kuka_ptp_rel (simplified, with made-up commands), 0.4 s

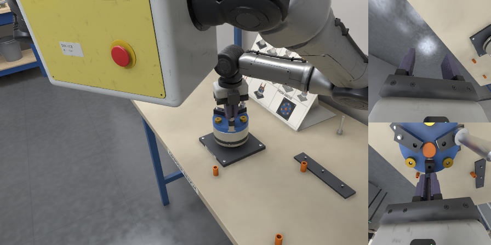R joints 40 33 -83 123 44 -94 51, 304 -89 172, 0 0 -100, 56 -83 0, 9. L joints 44 60 -74 128 58 -84 65, 347 262 229, 0 0 -100, -1 -100 0, 60. Torso joints 597. Base. Camera -427 -365 698, 70 43 -58, 45 -88 -11

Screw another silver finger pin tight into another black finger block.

R: PTP_REL {A1 -9.22, A2 -2.05, A3 10.54, A4 0.14, A5 -4.87, A6 -6.31, A7 38.57}
R: GRIP(0.3)
L: PTP_REL {A1 0.05, A2 0.05, A3 0.04, A4 0.09, A5 0.09, A6 -0.07, A7 0.01}
